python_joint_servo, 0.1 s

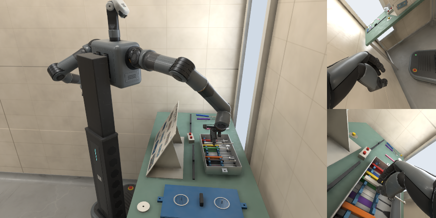R joints -23 92 -24 84 157 -38 -103, 301 -551 87, 0 1 -100, 75 66 1, 7, tips 16 34 124, 24 57 125, 6 57 124, -13 42 57. L joints -66 23 19 126 81 -58 -85, 113 377 65, 1 0 -100, -71 71 0, 19, tips 17 -29 123, 25 -65 124, 6 -64 124, -13 -40 67. Torso joints 864. Base. Camera -715 -1175 810, 64 65 -40, 71 -70 -1
right.servo_j([-0.394, 1.611, -0.426, 1.473, 2.747, -0.671, -1.791])
right.gripper.move(0.007)
right.move_thumb(0.016, 0.034, 0.124)
right.move_index(0.024, 0.057, 0.125)
right.move_middle(0.006, 0.057, 0.124)
right.move_ring(-0.013, 0.042, 0.057)
left.servo_j([-1.158, 0.405, 0.326, 2.199, 1.406, -1.004, -1.481])
left.gripper.move(0.019)
left.move_thumb(0.017, -0.029, 0.123)
left.move_index(0.025, -0.065, 0.124)
left.move_middle(0.006, -0.064, 0.124)
left.move_ring(-0.013, -0.040, 0.067)
torso.move(0.864)
base.move(0.000, 0.000, 0.000)

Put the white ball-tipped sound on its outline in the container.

right.servo_j([-0.426, 1.575, -0.389, 1.455, 2.708, -0.682, -1.791])
right.gripper.move(0.000)
right.move_thumb(0.019, 0.052, 0.117)
right.move_index(0.023, 0.047, 0.121)
right.move_middle(0.006, 0.049, 0.120)
right.move_ring(-0.013, 0.041, 0.058)
left.servo_j([-1.155, 0.405, 0.325, 2.195, 1.406, -1.003, -1.482])
left.move_ring(-0.013, -0.040, 0.066)
torso.move(0.865)
